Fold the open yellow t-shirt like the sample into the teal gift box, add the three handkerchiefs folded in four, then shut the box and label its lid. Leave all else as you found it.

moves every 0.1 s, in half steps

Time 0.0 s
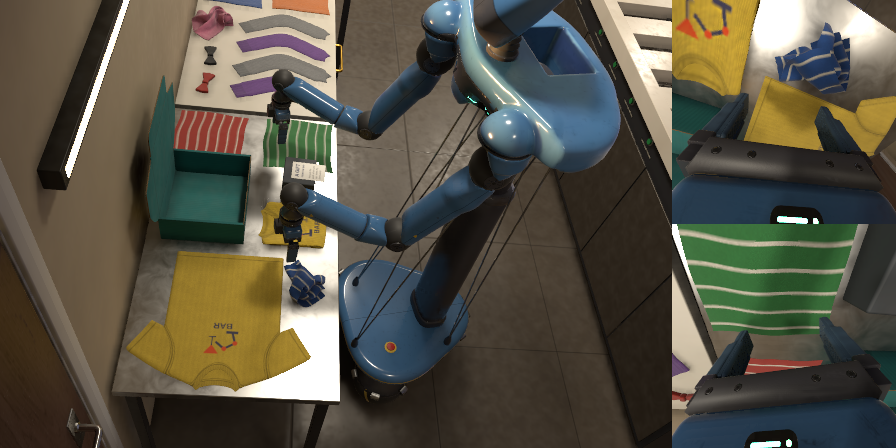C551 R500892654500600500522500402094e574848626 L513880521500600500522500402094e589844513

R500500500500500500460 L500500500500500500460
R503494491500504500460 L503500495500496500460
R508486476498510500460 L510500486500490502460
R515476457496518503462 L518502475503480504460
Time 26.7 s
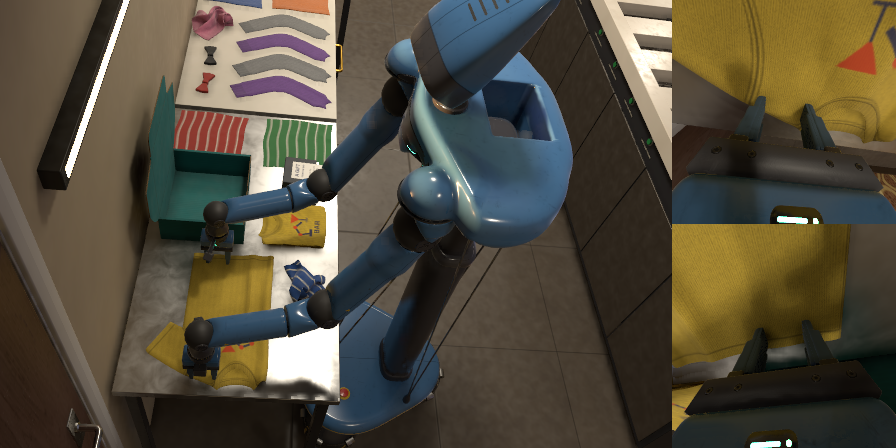C551 R460912526500600500400500500049e535842551 L460912430500600500600500500050e537844449

hold
R504504500500500500497 L502502500500500500497
R506502501 L504502500
R508502501 L506502501
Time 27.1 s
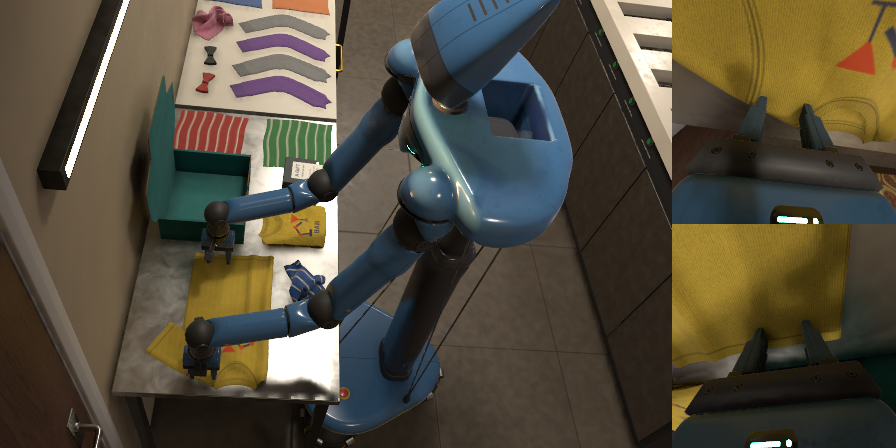C551 R461912526500600500400500500046e535842551 L460912430500600500600500500047e538844449

R508504501 L506502499500500500497
R506504501500500498497 L506502499
R506502501 L506502501500500500497
R508502501500500500497 L506502501
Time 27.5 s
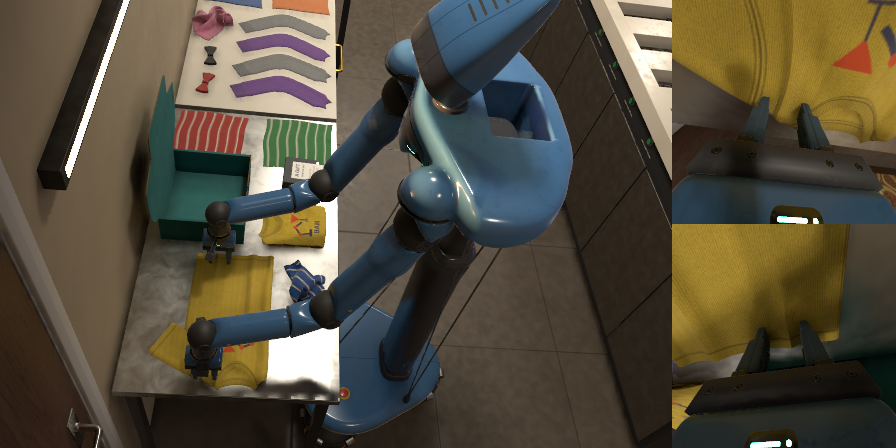C551 R461912526500600500400500500041e536843552 L462912430500600500600500500041e539845449

R508504499 L506502501500500500497
R508504499500500498497 L508502501
R508502501 L506502499500500500497
R508502501500500500497 L506502499
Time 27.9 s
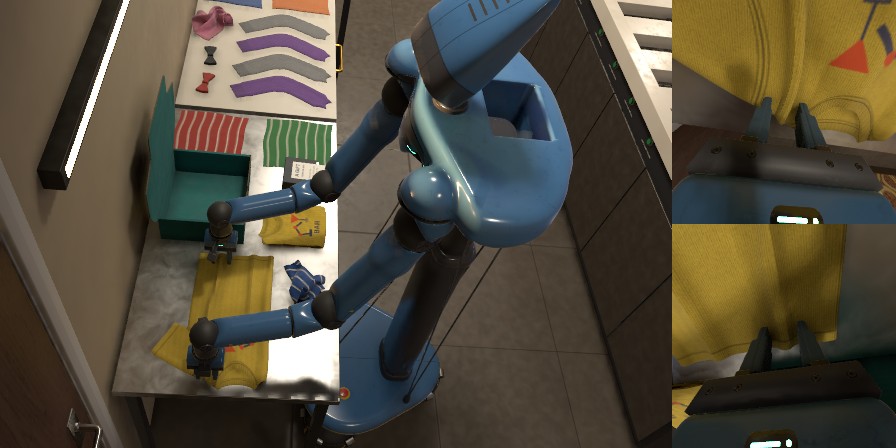C551 R463912526500600500400500500035e537843552 L463912430500600500600500500035e540845449

R506504501 L506502501500500498497
R506502501500500500497 L506502501
R508502501 L506502501500500500497
R508504501500500498497 L506500499
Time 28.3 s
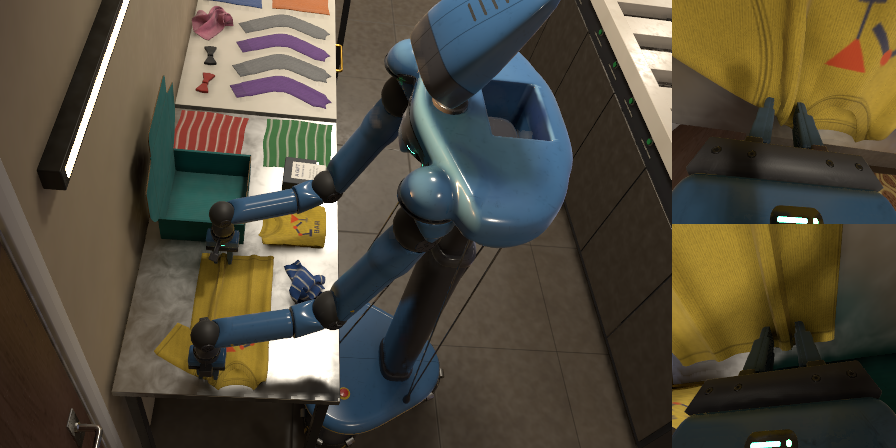C551 R464912526500600500400500500029e539844552 L464912430500600500600500500029e541846449

R508502499 L506502499500500500497
R508502499500500500497 L506502501
L506500501500500500497
R504502500500500500497
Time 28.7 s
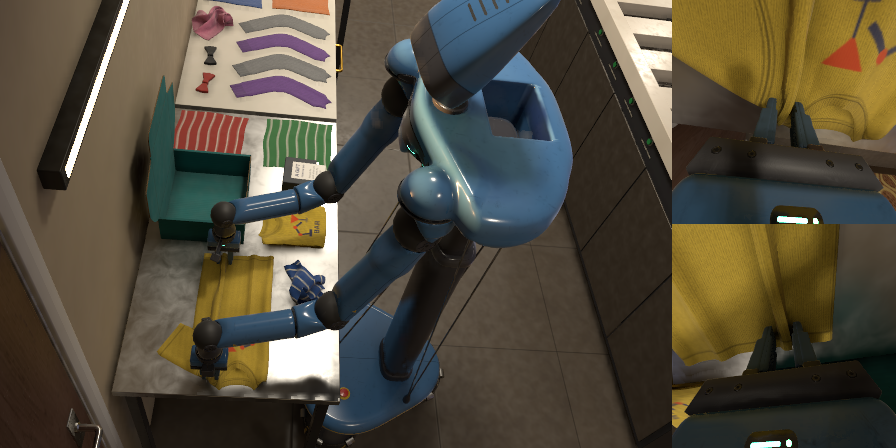C551 R465912526500600500400500500023e540845552 L465912430500600500600500500023e542846449

L500502500500500500497
R502502500500500498497
L500500500500500500497
R500504500500500500497
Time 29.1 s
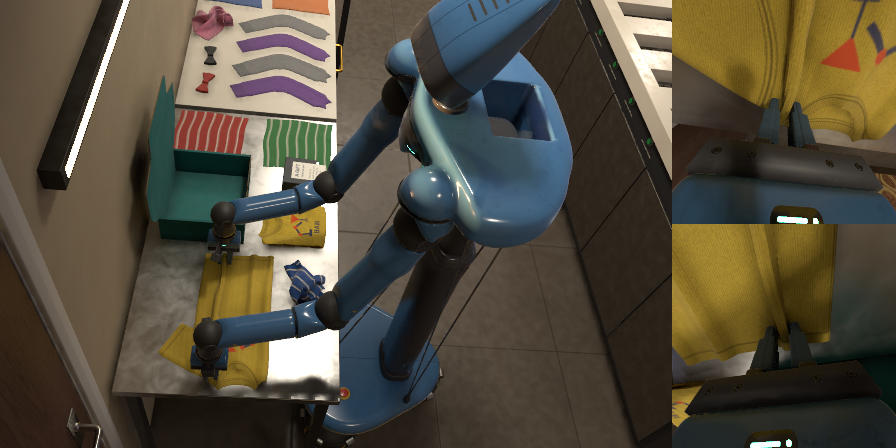C551 R465912526500600500400500500017e540845552 L465912430500600500600500500017e542846449

L500502500500500500497
R502502500500500500497
L500502500500500500497
R500504500500500500497
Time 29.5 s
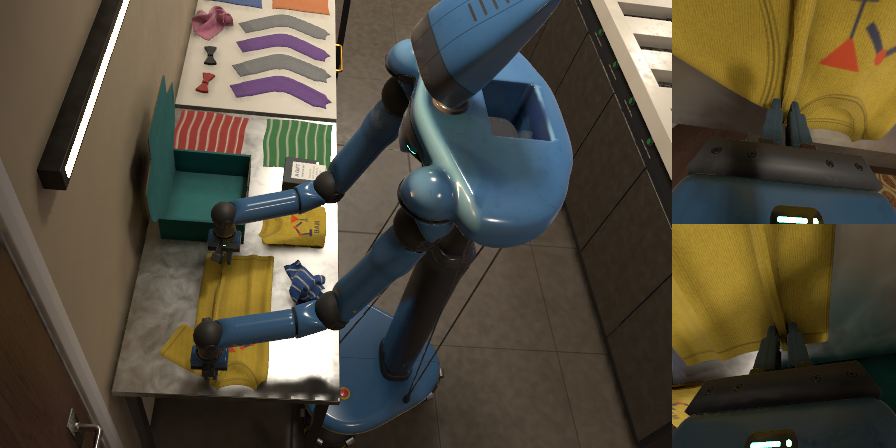C551 R465912526500600500400500500013e540845553 L465912430500600500600500500012e542846449

L498502500500500500497
R502502500500500498497
L500502500500500500497
R500504500500500500497
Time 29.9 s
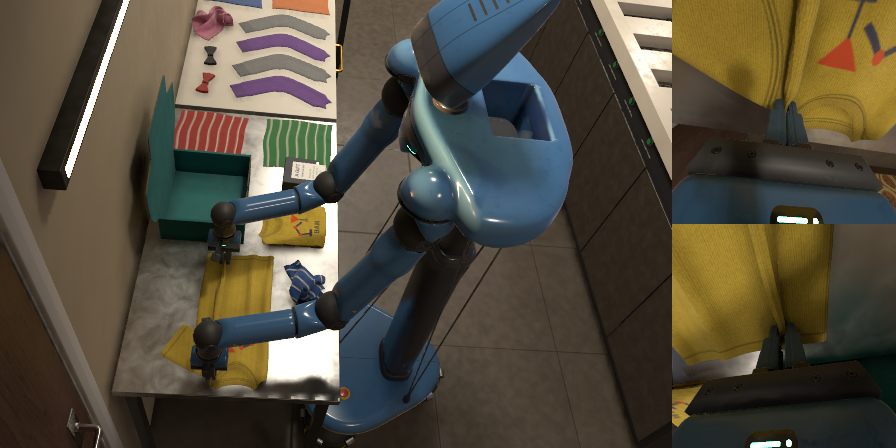C551 R465912526501600500400501500007e540845552 L465912430500600500600500500005e542846449

hold
hold
hold
R500502502500500500497 L498502498500500500492
L500500498
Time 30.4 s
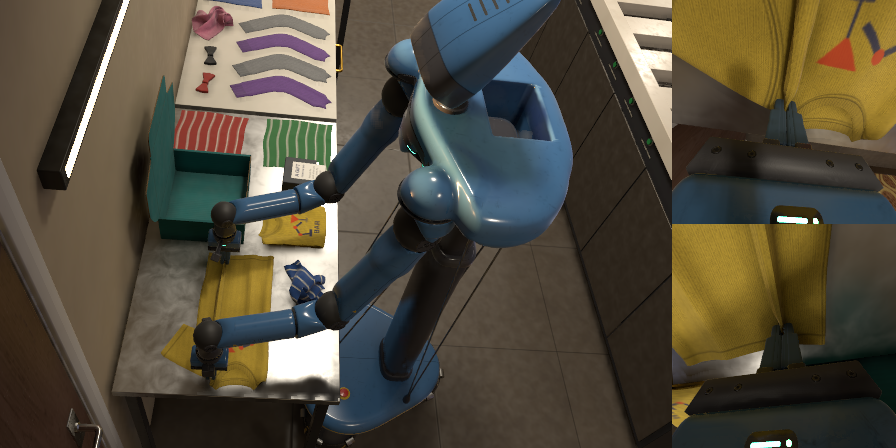C551 R465912526500600500400500500004e540845553 L465912430500600500600500500004e542846449

R502500502 L500498498
R502496502 L500496498
R502494502500500500497 L502492498
R504490502 L504490498
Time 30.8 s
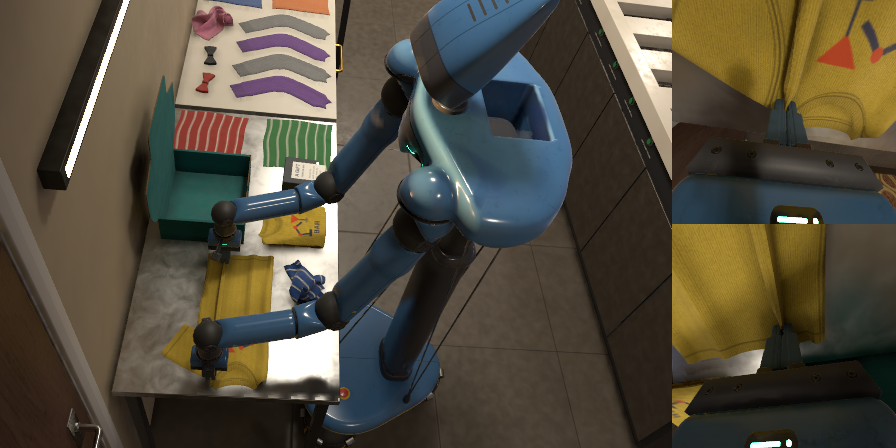C551 R465911526500600500400500500004e540845553 L465911430500600500600500500004e543847449

R510484501500500502500 L508484499500500502500
R514476499 L514476499500500504500
R520470500502500504500 L520470500500500504500
R522466500 L522466500500500504500
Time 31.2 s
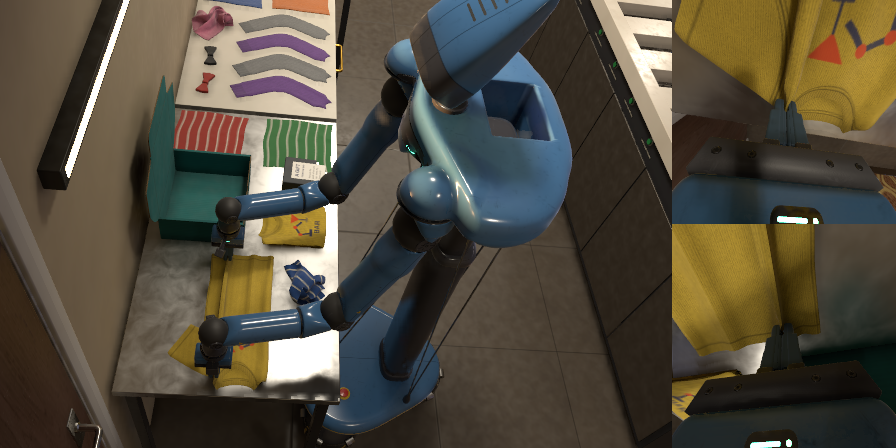C551 R468906526498600500400498500004e545847554 L468906430498600500600502500004e547848450

R524468500500500504500 L524466500500500504500
R524468500499500506500 L524468500500500504500
R526470501499500506500 L526470501499500506500
R528470501501500506500 L528470501499500506500
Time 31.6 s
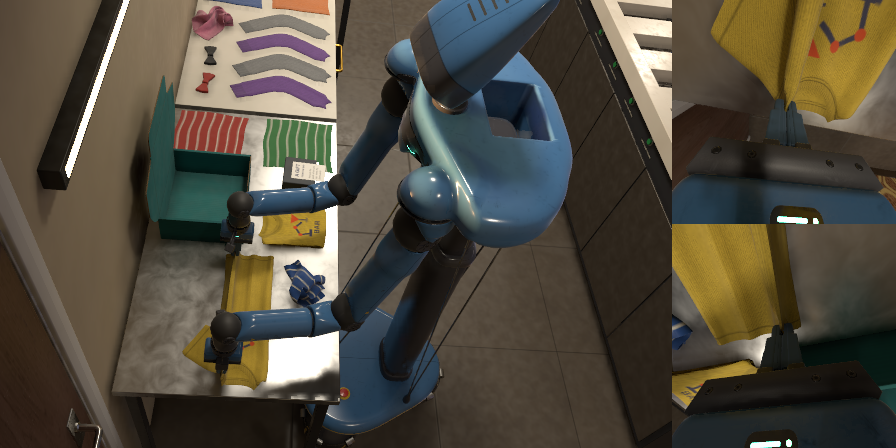C551 R474899526494600499400494500004e551850556 L474899430494600499600506500004e554851451

R530470501501500506500 L530470499501500506500
R530470499499500506500 L530470499501500506500
R530470499499500506500 L532470499499500506500
R532468501501500506500 L530468499499500506500
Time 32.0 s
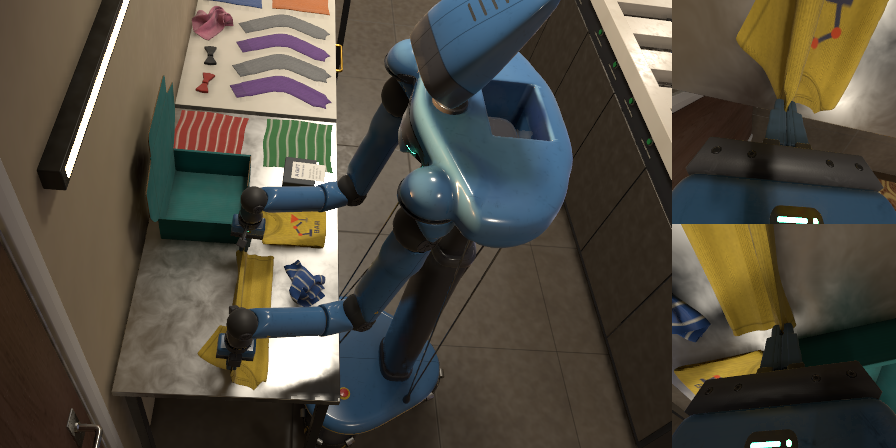C551 R480893526489599499401489500004e558852558 L480892430489599500599511500004e561853453

R532468501501500506500 L530468501499500506500
R530470501499500506500 L530470501499500506500
R530470501499500506500 L532470499499500506500
R530470499501500506500 L530470499501500506500
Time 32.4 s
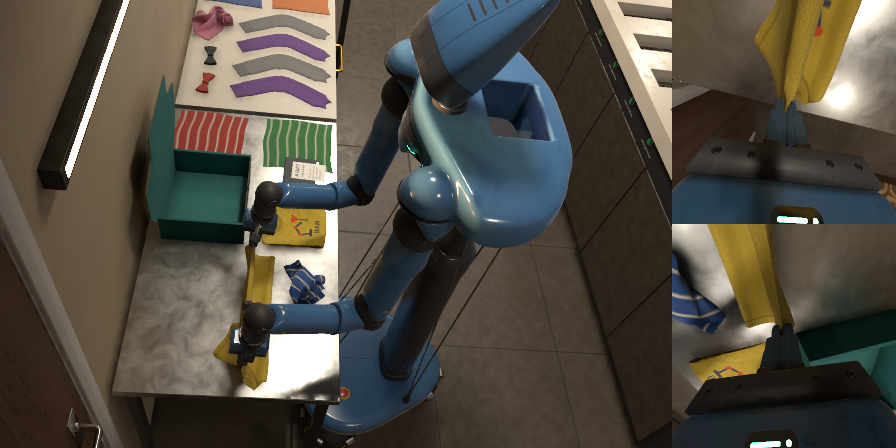C551 R487886526484599499401484500003e565853560 L487885430484599499599516500004e568854455

R530470499501500506500 L530470499501500506500
R530470501499500506500 L530470499499500508500
R530470501499500506500 L530472501499500508500
R530472501499500506500 L530472501499500506500
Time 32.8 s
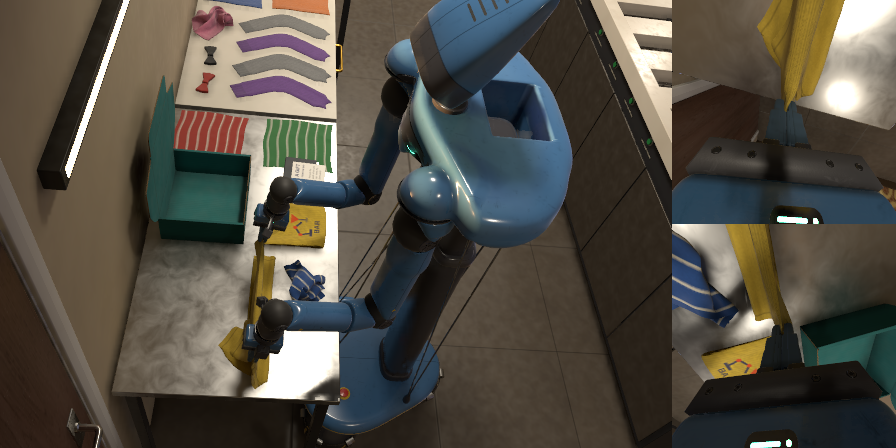C551 R494879526479598500402479500003e570854562 L494879430478598500598522500004e575854457

R530472501501500506500 L530470499499500506500
R528472501501500506500 L528472499499500506500
R524476498499500506500 L522476500499500506500
R516484500500500504500 L518484500
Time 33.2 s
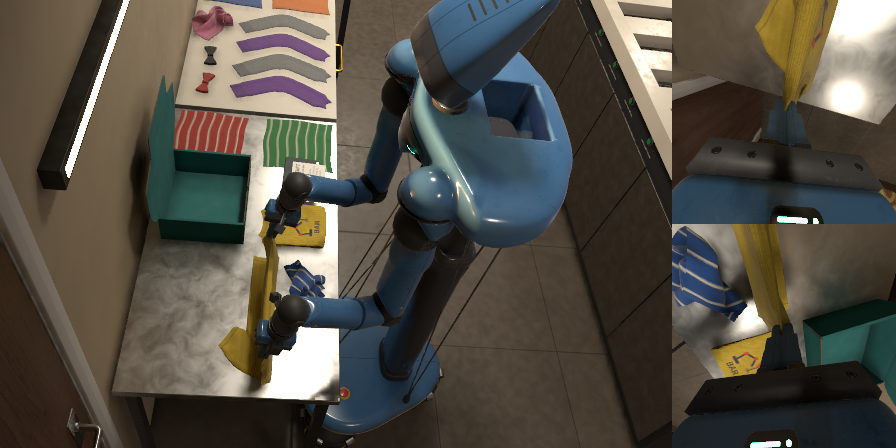C551 R500873526474597500403474500003e575854564 L500873430473596499596527500004e580855459

R508492501 L510492499
hold
R500500500
hold
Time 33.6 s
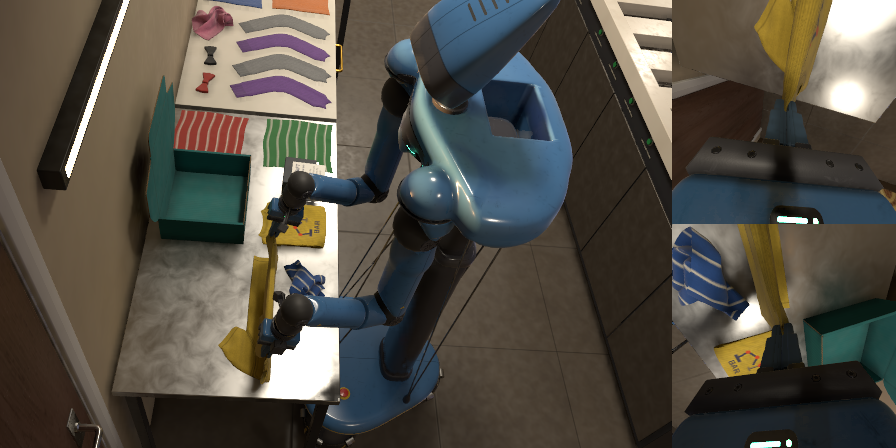C551 R501872526473596500404473500003e575854564 L501872430473596499596527500004e580855459

L500498500500500502500
hold
R502498500500500502500
R504498500 L500500500
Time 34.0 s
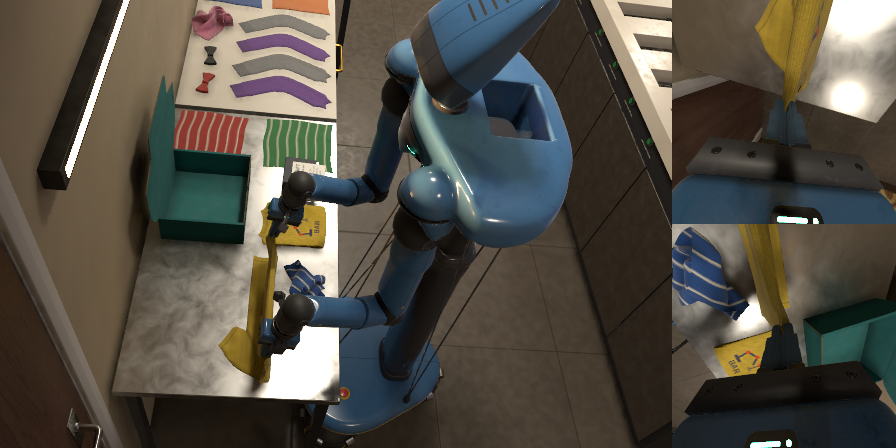C551 R501872526473596500404473500003e575854564 L501872430473596499596527500004e580855459

R502498500
hold
hold
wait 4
R498502500500500498500 L498504500500500498500
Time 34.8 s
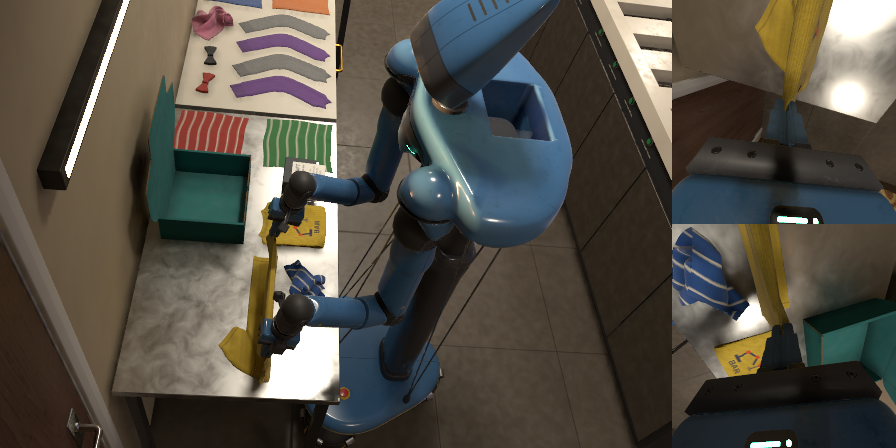C551 R501872526473596500404473500003e576855565 L501872430473596499596527500004e580855459

R496508502 L496508500
R492512501500500496500 L490512499500500496500
R488516501501500494500 L486514501501500494500
R484518500501500494500 L484518500501500494500
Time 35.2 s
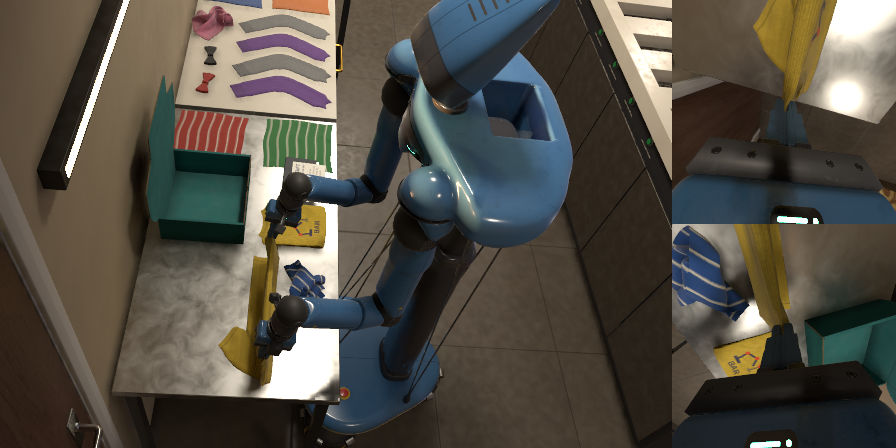C551 R500874526476597500403476500003e574854564 L499874430476597500597524500004e578855458

R480520500501500492500 L482520500501500492500
R480520500499500492500 L480520500499500492500
R478520500499500492500 L478520500499500492500
R476520500501500492500 L476520500501500492500
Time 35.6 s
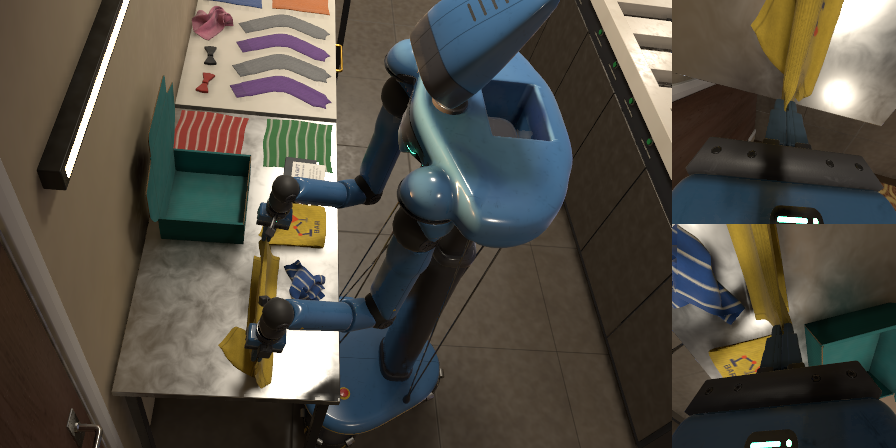C551 R495879526482598499402482500003e569854561 L495879430482598500598518500004e573854456

R474520501501500492500 L474520499501500492500
R472520501501500492500 L472522499499500492500
R470522499499500492500 L472522499499500492500
R470522499499500492500 L470522501501500492500
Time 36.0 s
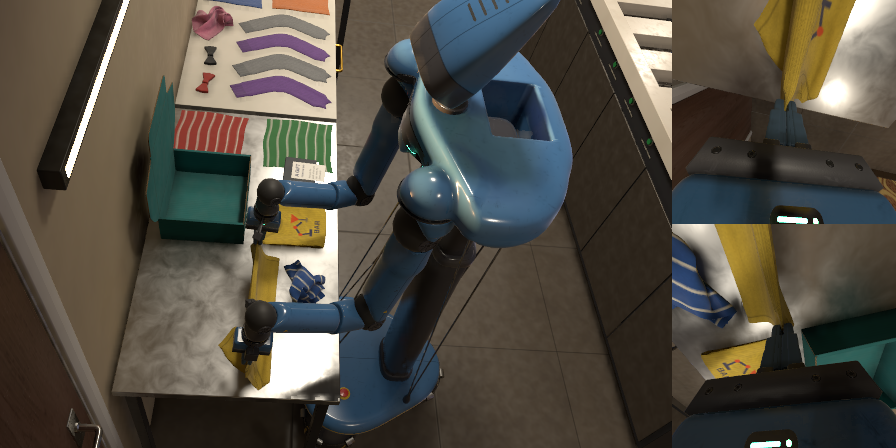C551 R489884526489599500401489500003e563853559 L489884430489599500599511500004e566854454

R472522501501500492500 L470522501501500492500
R472522501501500492500 L472522499499500492500
R472522501499500492500 L472520499499500492500
R474522499499500492500 L472520501499500492500
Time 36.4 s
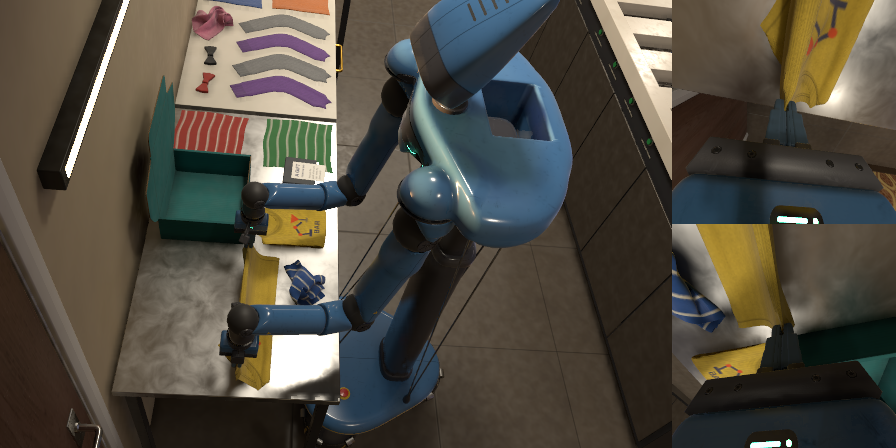C551 R482889526496600500400496500003e556851557 L482889430495600500600505500004e558852452

R476522500501500492500 L474520501501500492500
R476520502501500490500 L476520500501500492500
R476518502499500490500 L478520500499500490500
R478520500499500492500 L478520500499500490500
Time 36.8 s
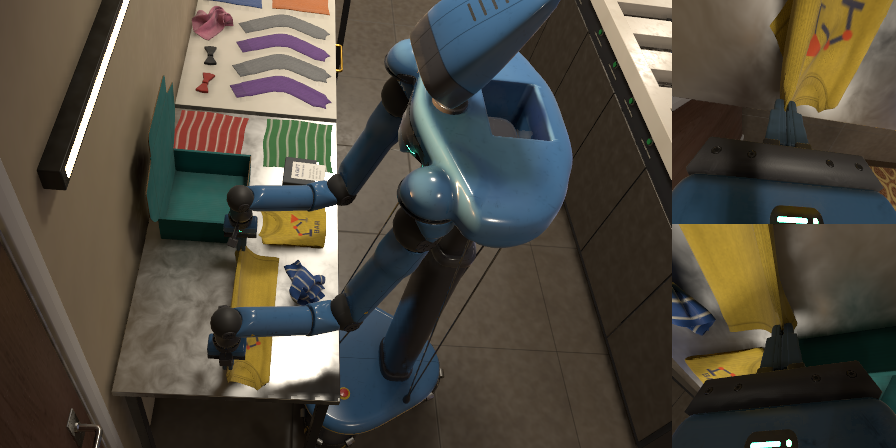C551 R477894526503600500400503500003e549849555 L476894430503600500600497500004e551850451

R478520500501500492500 L478520500501500492500
R478520500501500492500 L478520500501500492500
R478520500501500490500 L480520500499500490500
R480520500499500490500 L480520500499500490500
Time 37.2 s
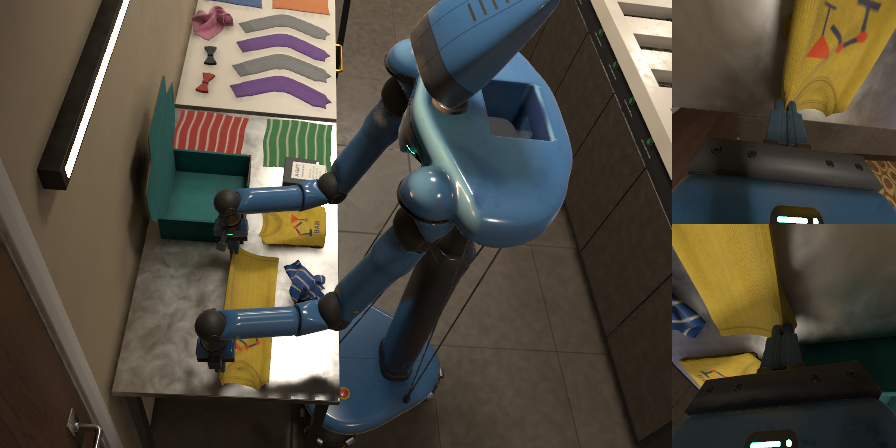C551 R472899526510599500401510500003e541846553 L472899430510599500599490500004e543847449

R480518500499500492500 L478520500501500492500
R480518502501500492500 L480518500501500492500
R480518502501500490500 L482518500499500492500
R482518500499500490500 L480518500499500492500
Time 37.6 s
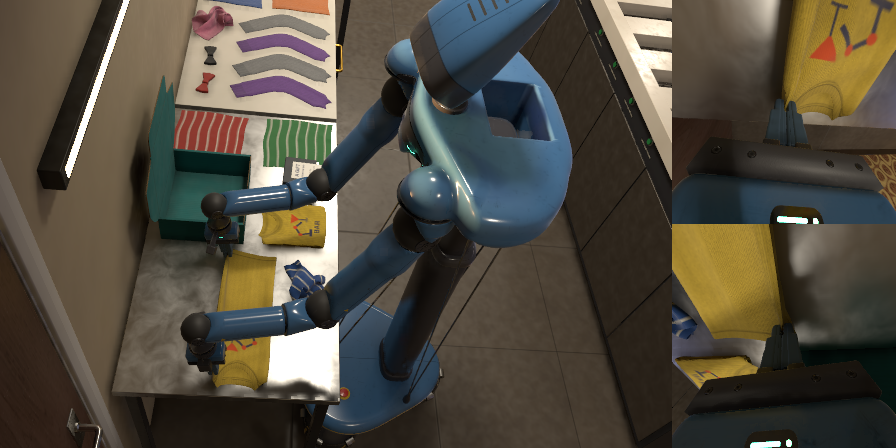C551 R467903526517598500402517500003e533841551 L467903430517599500599483500004e535843448

R482518500499500492500 L480518500499500490500
R484516500501500494500 L486514499501500492500
R490510499500500496500 L490510499500500496500
R496504500
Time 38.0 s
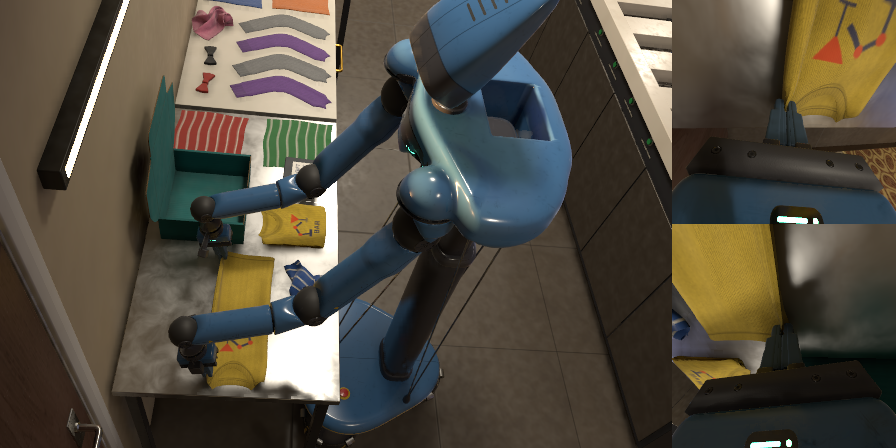C551 R464907526523597500403523500003e526836550 L464907430523597500597477500004e528838447

hold
R500498500500500500500
hold
R500498500 L500500500
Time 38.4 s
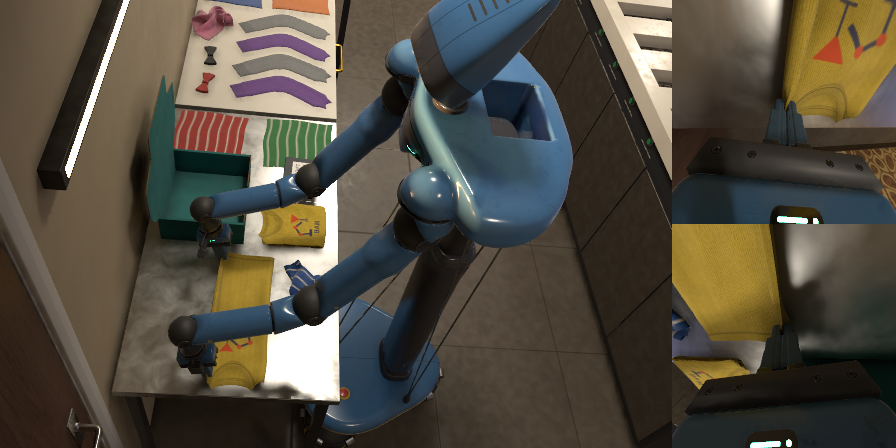C551 R464907526523597500403523500003e526836550 L464907430522597500597478500004e528838447

hold
hold
R502500502500500500522 L500498500500500498522
hold
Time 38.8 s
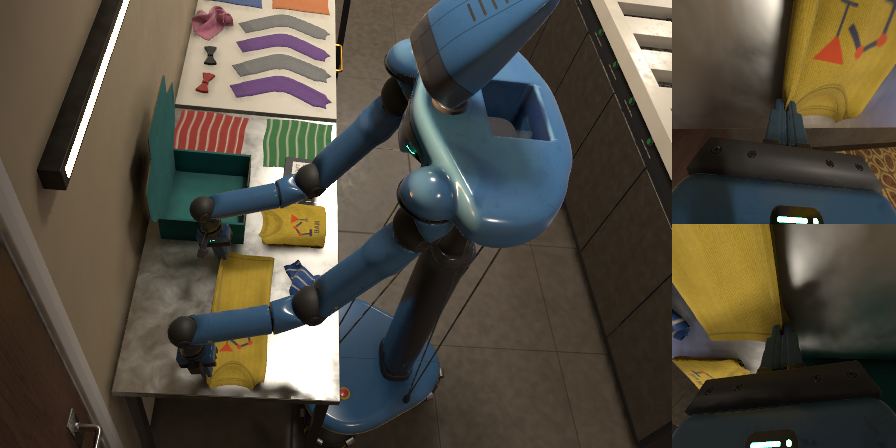C551 R464907526523597500403523500003e526836550 L463907430523597500597477500004e527837447

R500500500
hold
hold
hold
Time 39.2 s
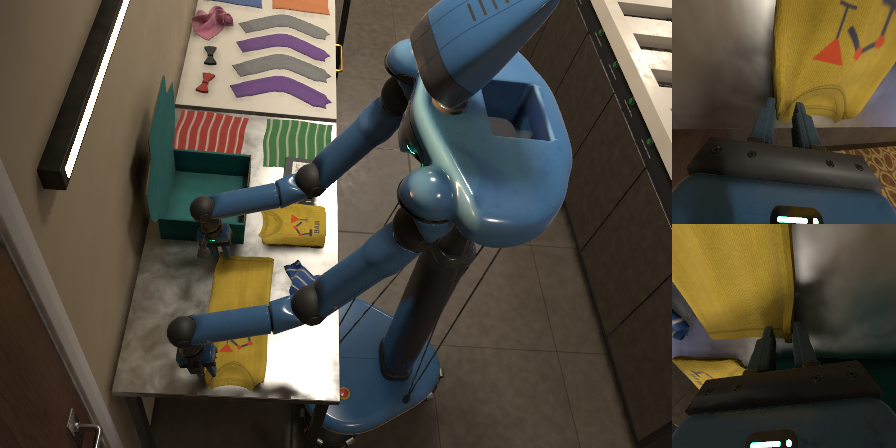C551 R464907526523597500403523500025e526836550 L463907430523597500597477500026e527837447

hold
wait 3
R498500500
L502498500
hold
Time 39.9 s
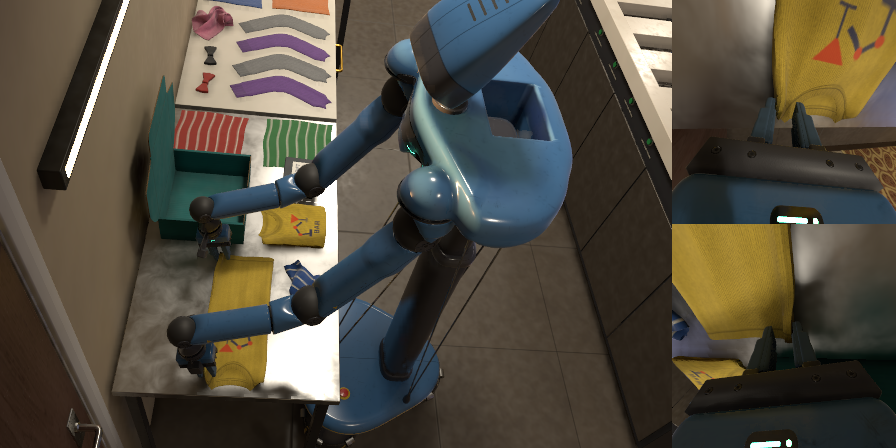C551 R464907526523597500403523500025e525836550 L464907430523597500597477500026e527837447

hold
hold
R492498501 L492498501500500502500
R482496500500500502500 L482498500500500504500
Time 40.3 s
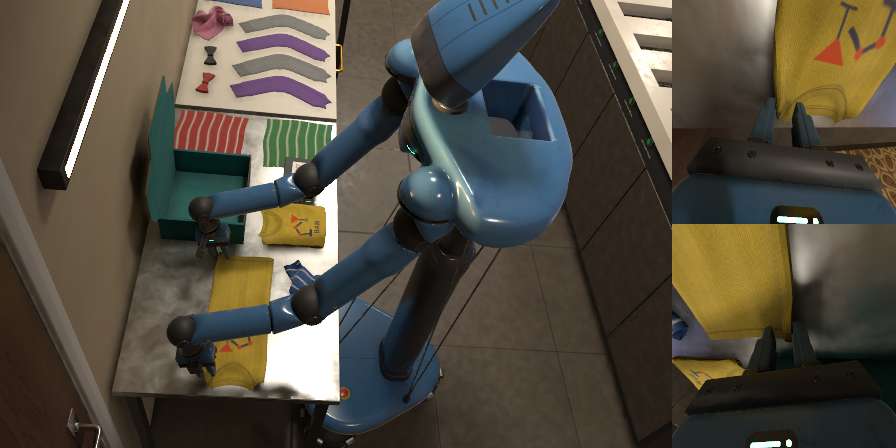C551 R462907526522597500403522500025e525835550 L462906430522598500598478500026e527837447

R474490499499500506500 L474492499499500506500
R472486501499500508500 L472486501501500506500
R476478500501500510500 L476478502501500510500
R486472501501500514500 L484470500498500516500
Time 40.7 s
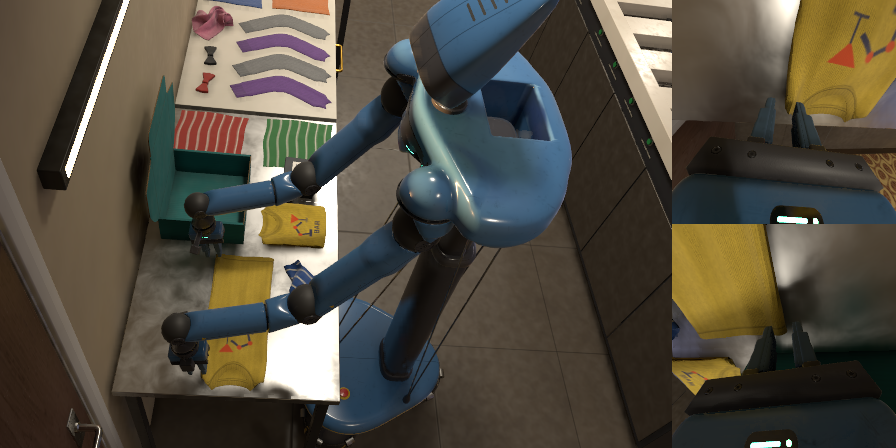C551 R457903526516599500401516500025e523834549 L457903430516599500599484500026e525835447

R492460499500500518500 L492458499500500520500
R494446501500500520500 L494448499500500520500
R496450500500500518500 L496450500500500516500
R496462500501500512500 L496462500501500512500
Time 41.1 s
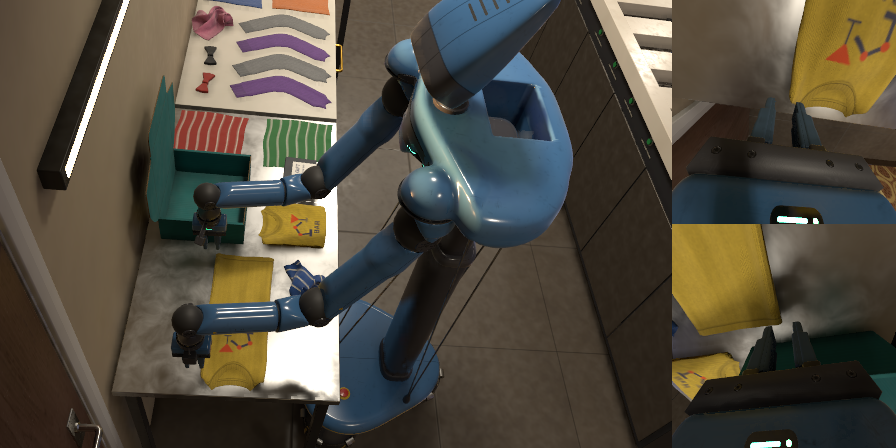C551 R456893526502600500400502500025e530839551 L455892430502600500600498500026e531840448

R496480500 L498480500
R498494500500500502500
hold
hold
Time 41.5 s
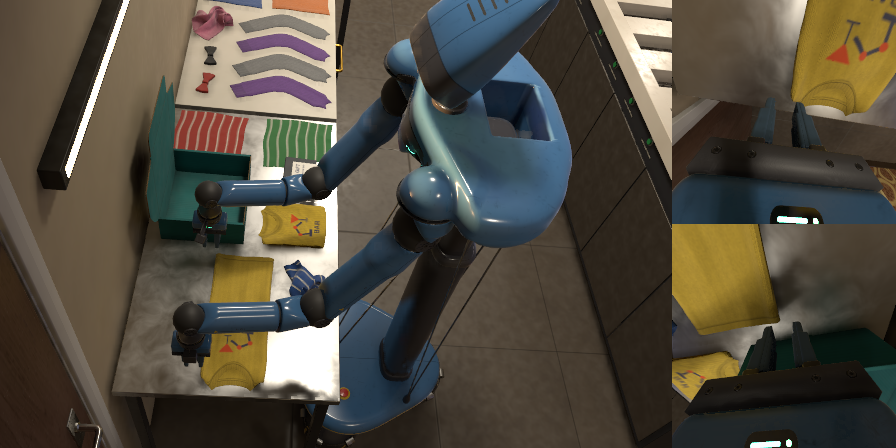C551 R455891526500600500400500500025e531840551 L455891430501600500600499500026e532841448

hold
B499497507
B497492519
B496486532
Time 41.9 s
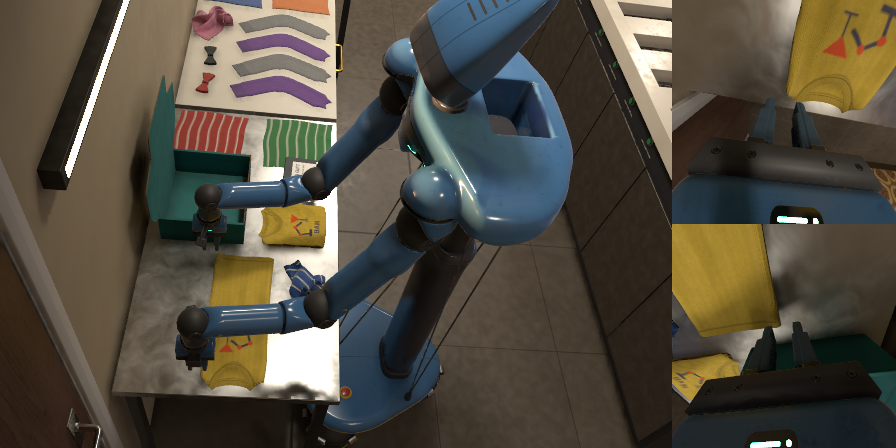C551 R455892523500600500400500496025e530840551 L459891426501600500600499504026e534841447

B495480544
B494476555
B494473563
B493470569
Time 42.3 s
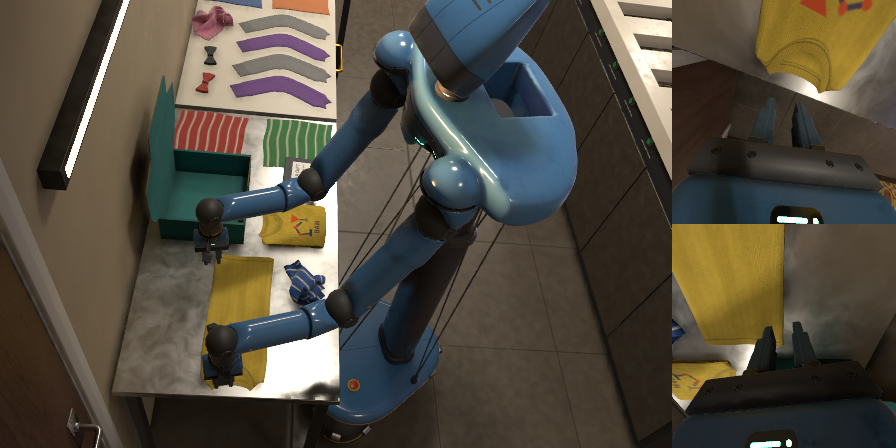C551 R458891509500600500402500479025e527840549 L479891414501600500598499522026e548841448

B493468572
B493468574
B493469572
B493471567
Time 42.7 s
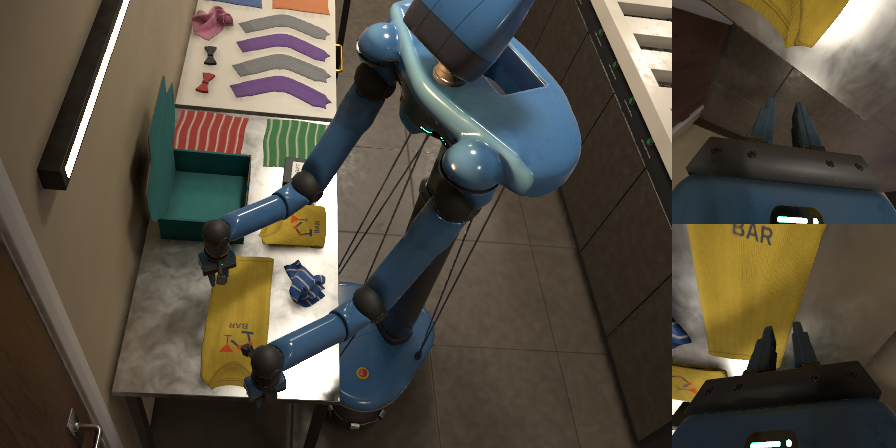C551 R465891492500600500409500458025e523840546 L505891404501600500590499543026e566841452

B494474561
B495477552
B496482541
B497488529
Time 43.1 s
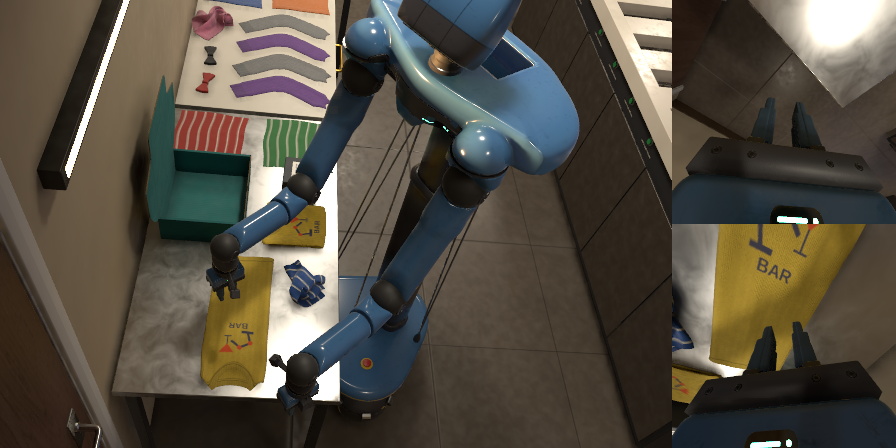C551 R471891482500600500417500445025e521840544 L524891401500600500583499555026e578841458

B498494516
hold
hold
hold
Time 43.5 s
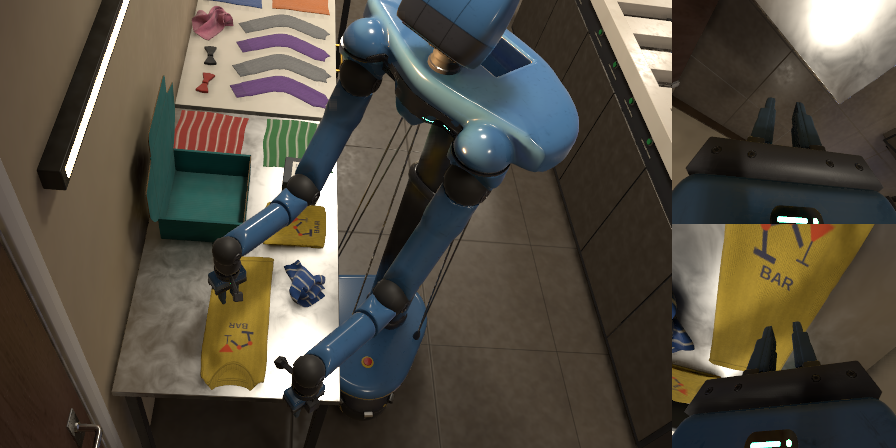C551 R472891480500600500418500443025e520840543 L527891401501600500582499557026e580841459

hold
hold
R499500502500484500529 L495500512500508500529
R496502499500468500500 L493500520500516500500
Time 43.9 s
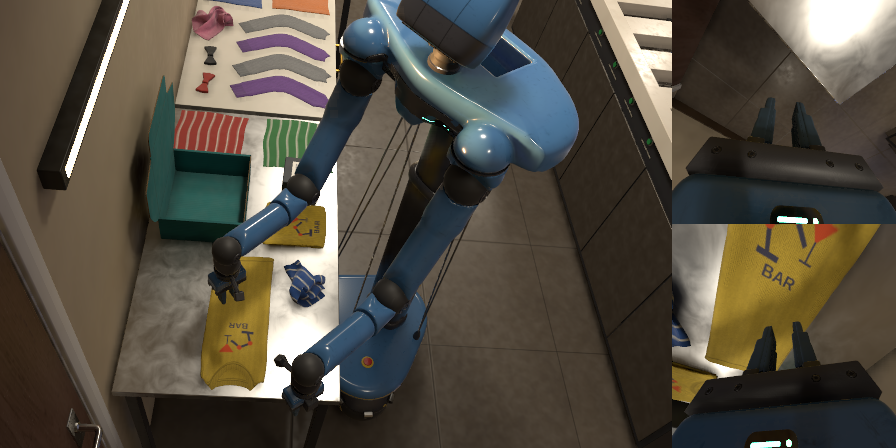C551 R472892481500600500423500437025e520840543 L526891402501600500585499553026e580841460

R494502498500464500500 L494502523500520500500
R497502497500464500500 L492502525500520500500
R496502499500464500500 L492502525500520500500
R496502499500462500500 L491502524500520500500
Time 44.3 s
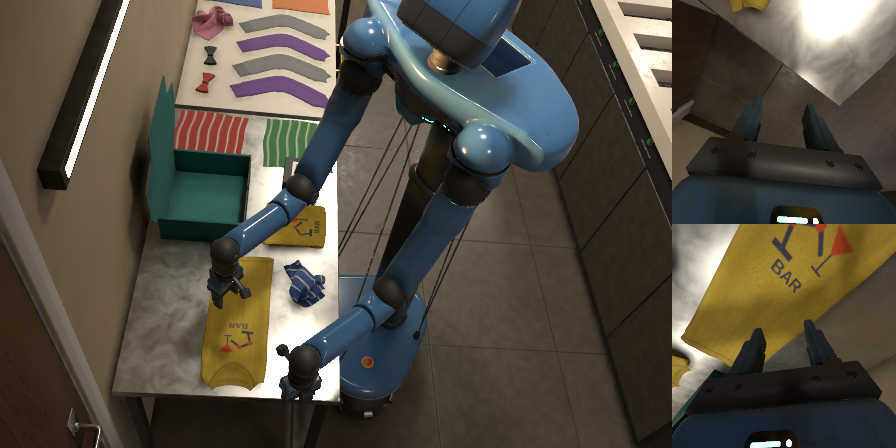C551 R470892480500600500443501418054e519839543 L524892407501600500592499540055e580842463

R496502499499462502500 L491502524500520500500
R496504499499464502500 L492502525500520500500
R496504499500464500500 L494502523500520500500
R496502499500464500500 L491500524500518500500
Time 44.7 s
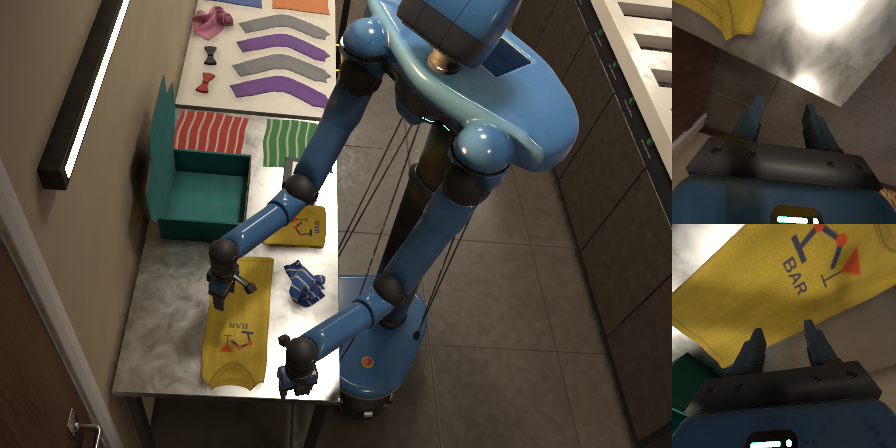C551 R469893480500600500469500405054e519838542 L522892413501600500597499525055e581844466

R498502499500464500500 L491500524500518500500
R498502499500464500500 L492502525500520500500
R496502499500464500500 L492502525502520501500
R496502499500464500500 L492502525502520501500
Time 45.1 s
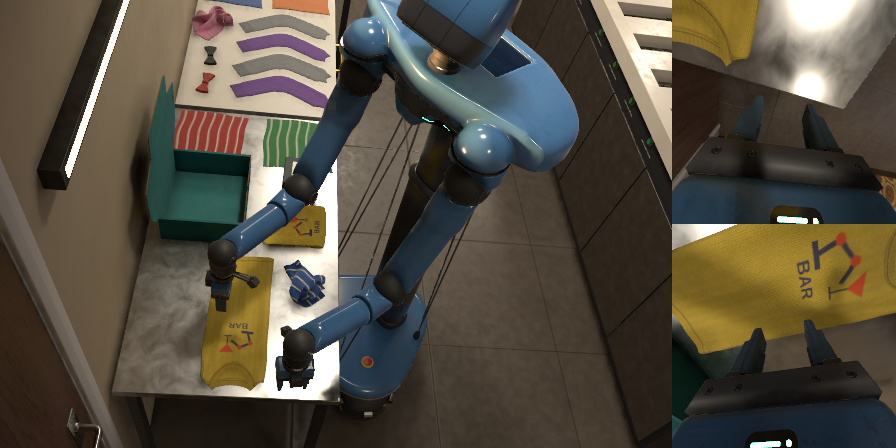C551 R469894479500600500496500400054e518838542 L520893418500600500599500511055e581845468

R496502499500462500500 L492500522500520500500
R496502499500462500500 L491500524500520500500
R496502499500464500500 L491502524500518500500
R497500497500464500500 L492502525500518500500
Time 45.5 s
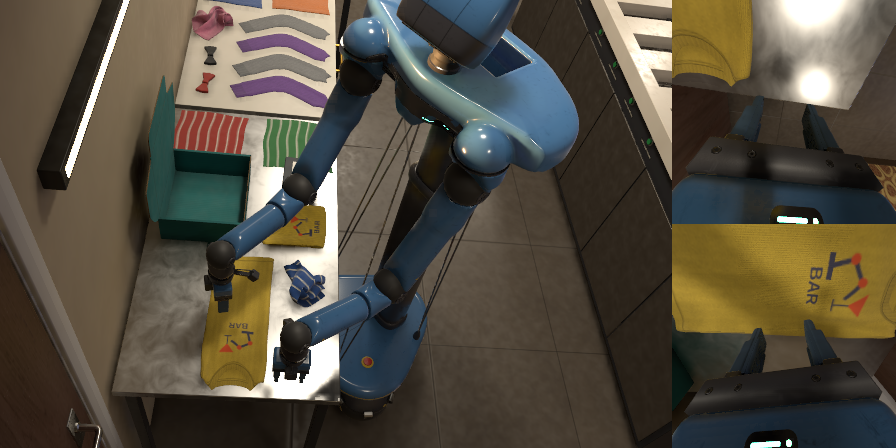C551 R468894479500600500525500403054e518837541 L518893423500600500600500496055e581845471

R498500499500464500500 L492502525500520500500
R497502500500464500500 L494502523500520500500
R497504500500464500500 L492502522500520500500
R497502497500464500500 L491502524500520500500
